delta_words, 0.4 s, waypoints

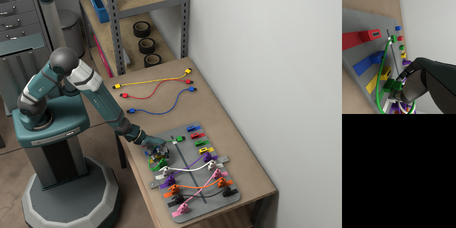R -42 1389 917, 29 79 -54, 92 -7 39, 11, tips 11 30 123, 15 68 126, 7 46 63. Base. Camera 1434, 0 76 65, 100 0 0

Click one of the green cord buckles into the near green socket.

R left 3 up 14 away 7 ccw 1 open 16t503488501i500507500m499499507 B500500500
